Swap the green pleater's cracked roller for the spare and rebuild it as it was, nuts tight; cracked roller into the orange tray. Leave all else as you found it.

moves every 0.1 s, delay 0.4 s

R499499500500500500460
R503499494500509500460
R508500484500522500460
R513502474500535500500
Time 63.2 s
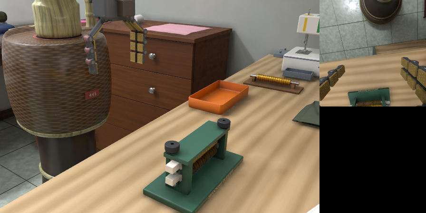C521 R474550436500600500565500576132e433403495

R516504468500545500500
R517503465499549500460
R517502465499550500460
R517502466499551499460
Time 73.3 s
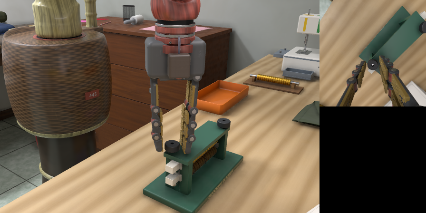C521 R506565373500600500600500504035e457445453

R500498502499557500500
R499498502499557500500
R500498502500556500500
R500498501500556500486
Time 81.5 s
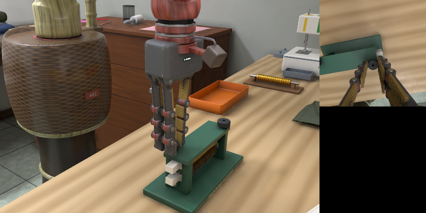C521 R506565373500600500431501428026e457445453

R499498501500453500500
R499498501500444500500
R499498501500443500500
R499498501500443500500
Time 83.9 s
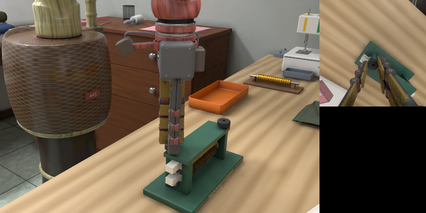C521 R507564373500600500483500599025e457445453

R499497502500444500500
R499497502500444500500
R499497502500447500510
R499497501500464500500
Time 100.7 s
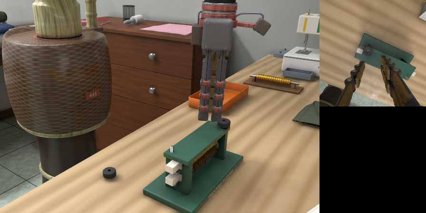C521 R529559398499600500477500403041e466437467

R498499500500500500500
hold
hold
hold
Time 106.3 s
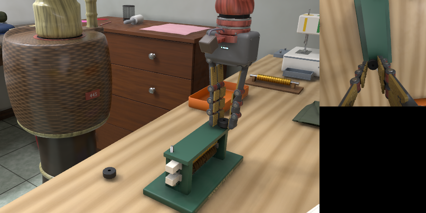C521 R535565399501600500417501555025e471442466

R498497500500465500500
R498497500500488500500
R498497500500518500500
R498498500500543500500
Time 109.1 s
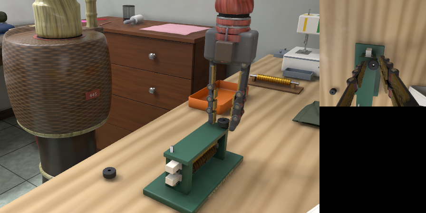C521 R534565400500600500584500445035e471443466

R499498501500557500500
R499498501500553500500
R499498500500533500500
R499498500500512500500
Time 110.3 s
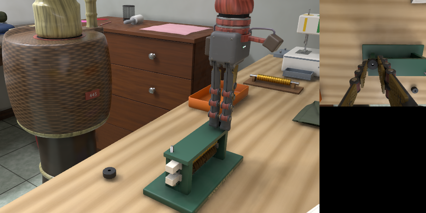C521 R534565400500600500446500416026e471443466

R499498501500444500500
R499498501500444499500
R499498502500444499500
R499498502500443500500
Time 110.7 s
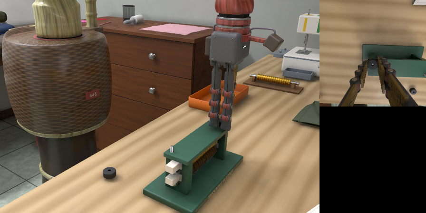C521 R534565400500600500457500410026e471443466

R499498502500443500500
R499498502501444500500
R498498502501444500500
R498498502501443500500
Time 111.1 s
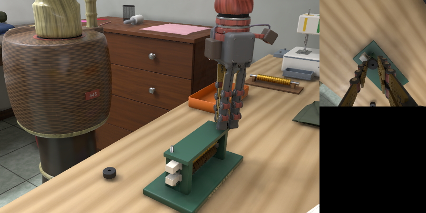C521 R534565399500600500537499407026e471443466

R498498502501443500500
R497498502500444500500
R497498502500444500500
R497498502501443501500
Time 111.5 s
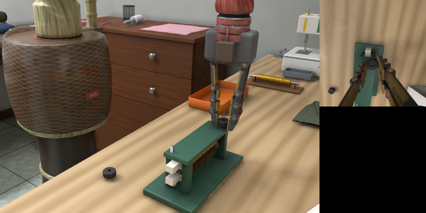C521 R535565399500600500594499466025e471443466

R497498502501443501500
R497498502500444501500
R497498502500444500500
R497498502500443500500
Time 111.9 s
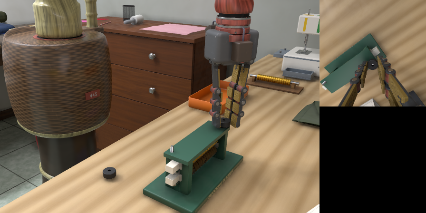C521 R535565399501600499589500546025e471442466

R497498501500443501500
R497498501500443501500
R497498501500444501500
R497498501500444500500
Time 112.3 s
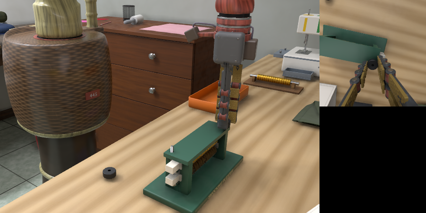C521 R535565399501600500525500597025e471442466

R497498501500443500500
R497498501500443500500
R497498501500444500500
R497498501500444500500
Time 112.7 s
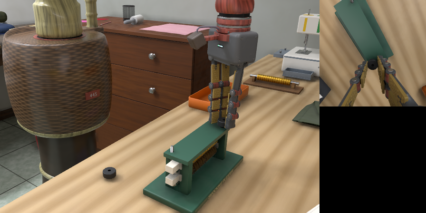C521 R535565399501600500445501583025e471443466

R498498501500443500500
R498498501500447500510
R498498501500465500500
R498498501500488500500
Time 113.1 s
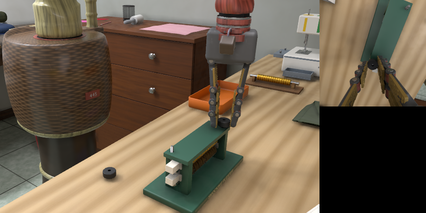C521 R535565400500600500401500515025e471443466

R498498501500518500500
R499498500500543500500
R499498500500555500500
R499499500500557500500
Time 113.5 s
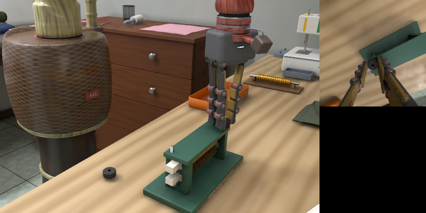C521 R535565400500600500415500447026e471443466

R499498500500557500500
R499498500500557500500
R499498500500557500500
R499499501500557501500
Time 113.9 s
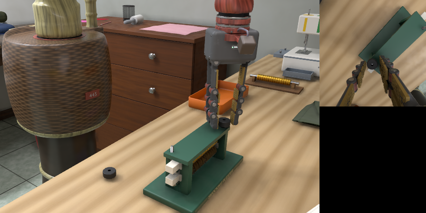C521 R534565400500600500400500494035e471443466

R499498501500556501500
R499498501499556500500
R499498501499557500500
R499498501500557500500
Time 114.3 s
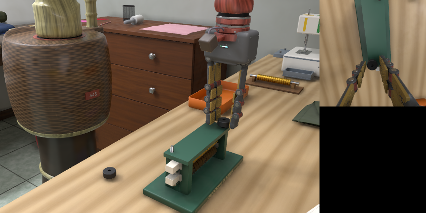C521 R534565399500600500429500570035e471443466

R499498500500557500500
R499499500500557500500
R499499501500556500500
R498498501500556500500
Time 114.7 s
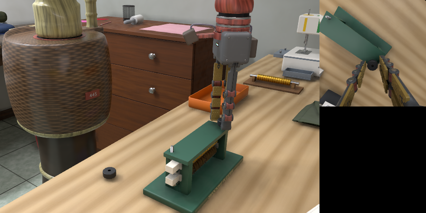C521 R534565400500600500505500600035e471443466

R498498501500557500500
R499498501500557500500
R499498501500557500500
R499498501500556500500
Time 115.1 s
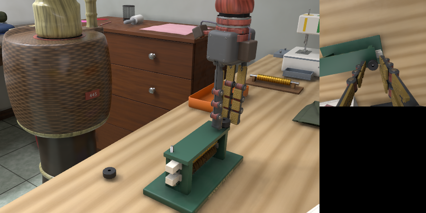C521 R535565399500600500577500564035e471443466

R499498501500556500500
R499498500499557500500
R499498500499557500500
R500498501500557500500
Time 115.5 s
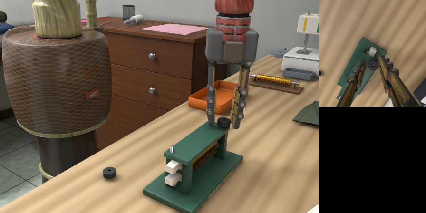C521 R534565400500600500599500485035e471443466

R500498501500557500500
R499498501500556500486
R499499501500556500500
R499498501500553500500
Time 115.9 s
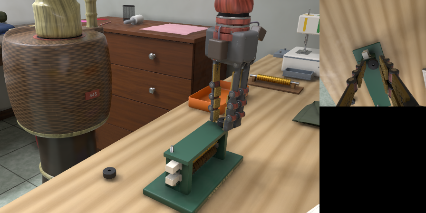C521 R534565399500600500555500416035e471443466

R499498500500534500500
R499498500
hold
R499499501500500500492
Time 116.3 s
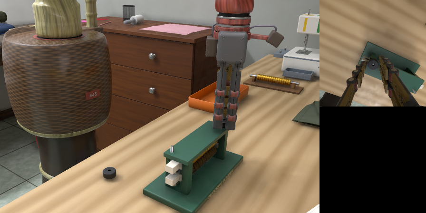C521 R535565400500600500475500403035e471443466

hold
hold
R499499501500477500504
R499499501500453500500
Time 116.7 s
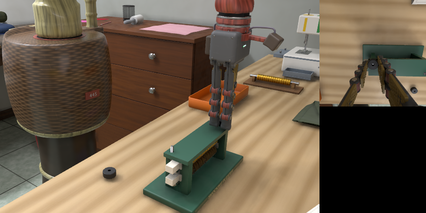C521 R535565400500600500447500415026e471443466

R499498501500444500500
R499498501500444500500
R499498501500444499500
R499498501500444499500
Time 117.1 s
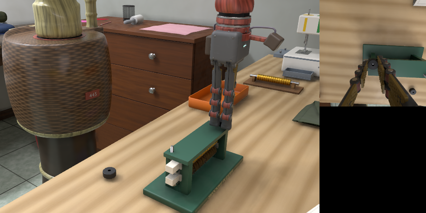C521 R535565400500600500458500409025e471443466

R499498502500444500500
R499498502500443500500
R499498502501443500500
R499498502501444500500
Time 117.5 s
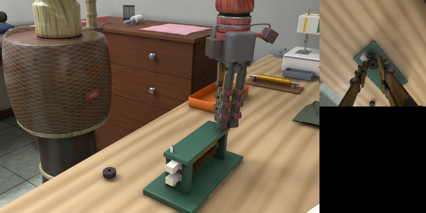C521 R534565399500600500539500408025e471443466

R499498502501444500500
R499498503501443500500
R498498503501443500500
R498498503501444500500
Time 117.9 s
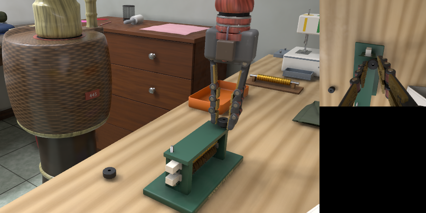C521 R534564399500600499594500467025e471443466

R498498503501444500500
R498498503501444500500
R498498503500444500500
R498498502500444500500
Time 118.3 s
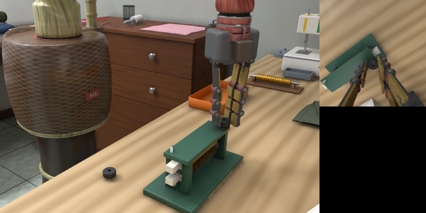C521 R535564399500600499588500547025e471443466

R498498502501443501500
R498498502500443501500
R497498502500444500500
R497498502501444500500
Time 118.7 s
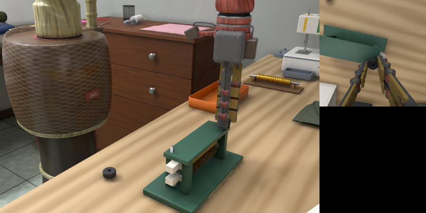C521 R535564399501600499525500597025e471442467

R497498502500444501500
R497498502500444501500
R497498501500443500500
R498498501501443500500
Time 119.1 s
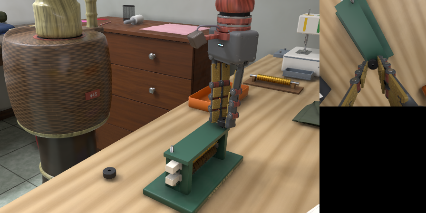C521 R535564399501600500445501583025e471443467

R498498501500444501500
R498498501500447500510
R498498501500465500500
R498498501500488500500
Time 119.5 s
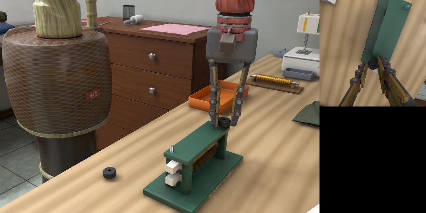C521 R535564400501600499401501515025e471442467

R498498501500519500500
R498498501500543500500
R499498500500555501500
R499499500500557501500
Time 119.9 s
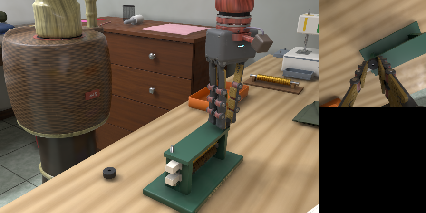C521 R535564400500600500415500447025e471443467

R500499500500557500500
R500498500500557500500
R499498500500557500500
R498498500499556500500
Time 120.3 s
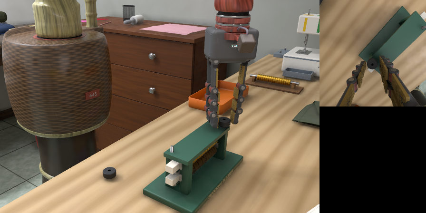C521 R534564400500600500400500494035e471443467

R498498501499556500500
R499498501500557500500
R499499501500557500500
R499499500500557500500
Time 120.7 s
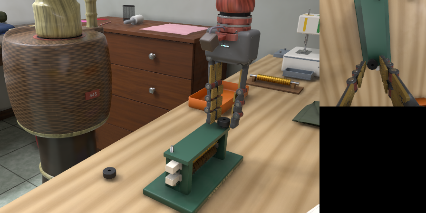C521 R535564400500600500429500571035e471443466

R499498500500556500500
R499498501500556500500
R499498501500557500500
R499498501500557500500
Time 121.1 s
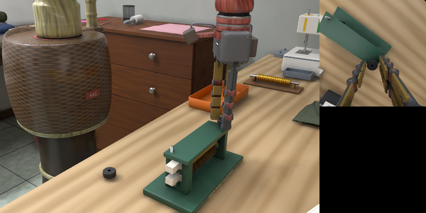C521 R534564400500600500505500600035e471443466

R499499501500557500500
R499499501500557500500
R498499501500556500500
R498498500500556500500
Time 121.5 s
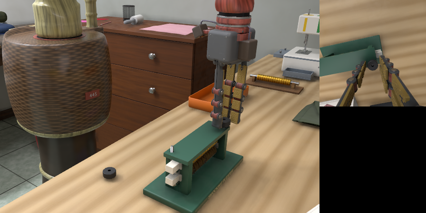C521 R535564400500600500578500563035e471443466

R499498500500557500500
R499498501500557500500
R499498501500557500500
R499498501500556500500
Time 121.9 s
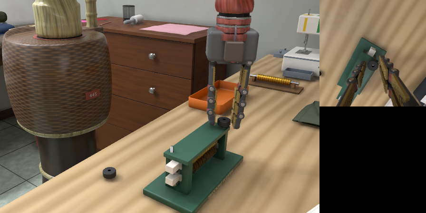C521 R535565400500600500599500485035e471443466

R499498501500556501500
R499499501500557501486
R500499500499557500500
R499498500499553500500
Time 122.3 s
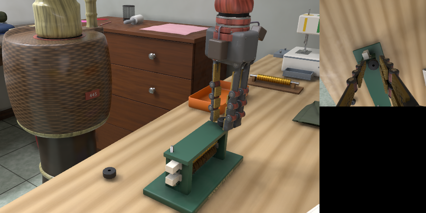C521 R534565400500600500554500416035e471443466

R499497501500533500500
R499498501500512500500
hold
hold
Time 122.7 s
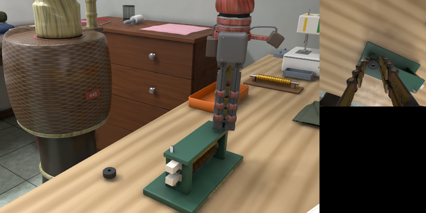C521 R535565400500600500474500403035e471443466

R499498501500500500492
hold
hold
R499498501500477500500
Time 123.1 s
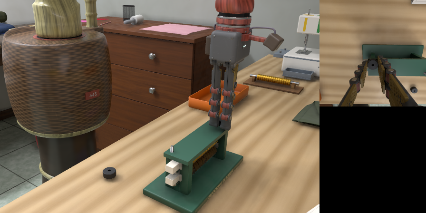C521 R534565400500600500447500415026e471443466

R499498501500454499500
R498498501500444499500
R498498501500443500504
R499498501500443500500
R499498501500444500500
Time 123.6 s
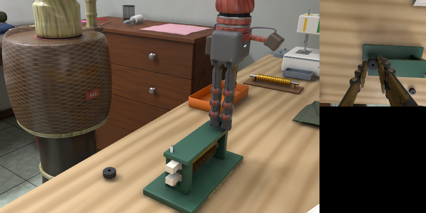C521 R535565400500600500458500409026e471443466

R499498501501444500500
R499498501501444500500
R499498502500443500500
R499498502500443500500
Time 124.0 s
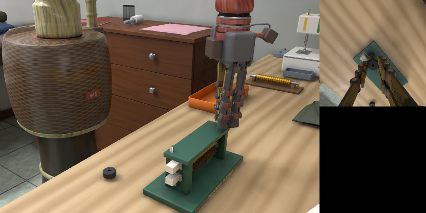C521 R535565399500600500539499408025e471443467

R499498502501444500500
R499498502501444500500
R498498502501443500500
R498498502500443500500
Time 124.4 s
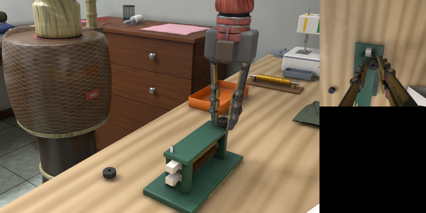C521 R535565399500600499594500466025e471443467

R498498502500444500500
R498498502501444500500
R498498502501443501500
R498498502500443501500
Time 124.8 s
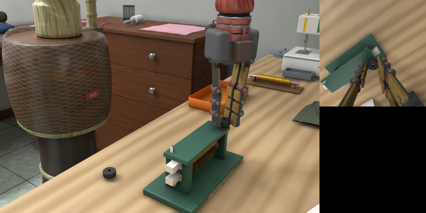C521 R535565399500600500588500547025e471443466

R498498502500444500500
R498498502501444500500
R498498502501443500500
R498498502500443500500
